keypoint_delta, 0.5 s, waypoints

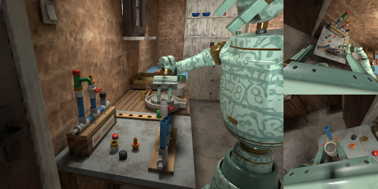R 95 267 725, -14 67 -72, -98 2 21, 35. L 200 -43 445, -57 73 37, 12 -36 92, 110. Base. Camera 1242, 0 31 95, 100 1 0

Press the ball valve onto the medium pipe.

R499505492513501506530501491 L500500500 B500500500
